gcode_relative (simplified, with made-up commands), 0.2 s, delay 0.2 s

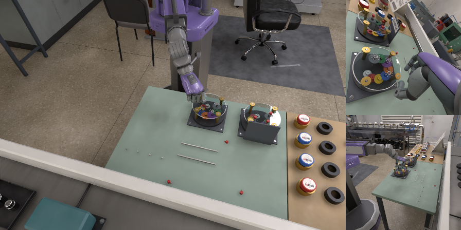R 506 413 128, 1 -1 -100, 42 91 -1, 15, tips 17 24 104, 17 71 105, 6 36 87, -9 32 78, -18 32 70. Base. Camera 1114 718 852, -52 -37 -77, -54 84 -4

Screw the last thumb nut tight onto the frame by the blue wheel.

G91 G1 X3.2 Y4.4 Z-0.2 A-0.1 B0.0 C14.0 S0.0
M100 (thumb) 0.9 11.8 -3.7
M100 (index) 1.9 -12.4 -4.9
M100 (middle) -0.5 -1.9 -3.6
M100 (ring) 0.0 -1.6 -3.0
M100 (little) 0.5 -0.3 -2.9
